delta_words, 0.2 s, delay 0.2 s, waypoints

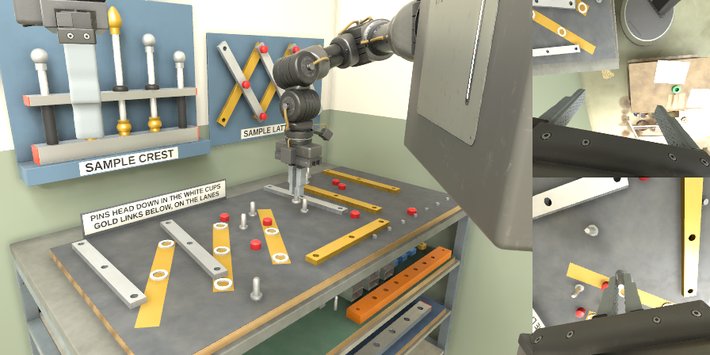R 79 319 917, 0 100 1, 70 1 -71, 11. L -169 56 374, 0 100 0, 41 0 -91, 110. Camera 433, 0 30 95, 100 -1 0

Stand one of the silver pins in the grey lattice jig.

R left 30 near 100 ccw 6 close 11 L up 1 tipaway 0
